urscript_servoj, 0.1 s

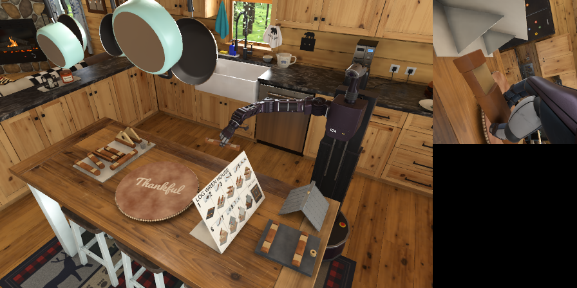R joints 70 71 -61 70 74 -44 -29, 571 -515 1109, 32 -41 -85, 92 35 17, 30, tips 14 18 105, 20 60 105, 5 60 106, -9 36 47, -18 35 43. Torso joints 732. Base. Camera 1636 276 2043, -64 -51 -58, -61 79 -1
servoj([1.2239, 1.2318, -1.0620, 1.2280, 1.2853, -0.7712, -0.5081])
rq_move(161)
set_thumb([0.014, 0.018, 0.105])
set_index([0.020, 0.060, 0.105])
set_middle([0.005, 0.060, 0.106])
set_ring([-0.009, 0.036, 0.047])
set_little([-0.018, 0.035, 0.043])
set_torso([0.732])
set_base([0.000, 0.000, 0.0000])

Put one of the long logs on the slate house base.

servoj([1.2238, 1.2299, -1.0616, 1.2225, 1.2893, -0.7707, -0.5136])
rq_move(207)
set_thumb([0.015, 0.030, 0.102])
set_index([0.019, 0.054, 0.104])
set_middle([0.005, 0.055, 0.104])
set_ring([-0.009, 0.037, 0.047])
set_base([-0.011, 0.059, -0.0114])
